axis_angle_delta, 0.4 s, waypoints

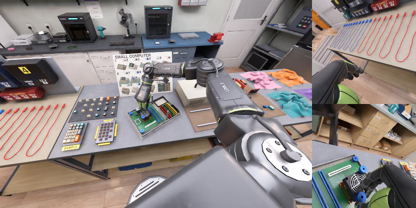R 489 -177 83, 0 -1 -100, -57 82 -1, 12, tips 16 33 124, 24 61 125, 6 59 125, -10 43 56, -22 42 51. L 349 470 219, 0 0 -100, -82 -57 1, 96, tips 15 12 123, 21 -106 124, 4 -106 125, -13 -107 122, -28 -104 102. Base. Head -28 48. Camera 92 -35 572, 59 -32 -74, -47 -88 0

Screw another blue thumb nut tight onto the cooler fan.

right rotation: 0.01 -0.01 -1.00 38.0; gripper: 0.0; thumb: 0.1 1.5 -0.5; index: -0.2 -0.8 -0.3; middle: 0.0 -0.6 -0.2; ring: 0.0 0.0 0.0; little: 0.0 0.0 0.0
left position: 0.1 0.0 0.0; rotation: 0.99 -0.15 0.08 0.1
base: 0.0 0.0 0.0
head: 0.4 0.0
